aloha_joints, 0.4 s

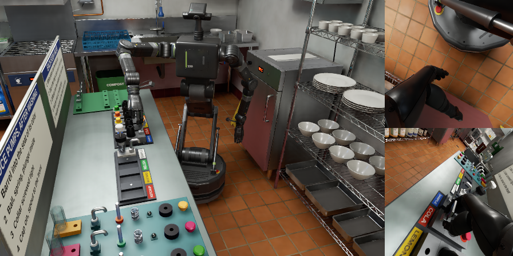R joints 107 35 -120 71 102 -38 6, 643 -219 975, 2 -5 -100, 89 45 0, 14, tips 15 33 124, 24 63 125, 6 62 125, -10 43 56, -22 42 51. L joints -34 29 -43 52 7 -14 43, -223 321 428, -73 0 -68, -68 0 73, 96, tips 15 12 123, 21 -106 124, 4 -106 125, -13 -107 122, -28 -104 102. Torso joints 306. Base. Camera 1915 258 1705, -86 -13 -50, -16 99 2
[-0.591, 0.508, -0.743, 0.904, 0.124, -0.243, 0.749, 1.00, 0.015, 0.012, 0.123, 0.021, -0.106, 0.124, 0.004, -0.106, 0.125, -0.013, -0.107, 0.122, -0.028, -0.104, 0.102, 1.862, 0.616, -2.103, 1.239, 1.786, -0.656, 0.099, 0.15, 0.015, 0.033, 0.124, 0.024, 0.063, 0.125, 0.006, 0.062, 0.125, -0.010, 0.043, 0.056, -0.022, 0.042, 0.051, 0.306, 0.000, 0.000, 0.000]

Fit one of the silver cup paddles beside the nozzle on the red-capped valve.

[-0.591, 0.508, -0.743, 0.905, 0.124, -0.244, 0.749, 1.00, 0.015, 0.012, 0.123, 0.021, -0.106, 0.124, 0.004, -0.106, 0.125, -0.013, -0.107, 0.122, -0.028, -0.104, 0.102, 1.832, 0.616, -2.104, 1.237, 1.768, -0.631, 0.105, 0.00, 0.017, 0.059, 0.114, 0.021, 0.049, 0.120, 0.005, 0.050, 0.119, -0.010, 0.043, 0.056, -0.021, 0.041, 0.052, 0.306, 0.000, 0.000, 0.000]
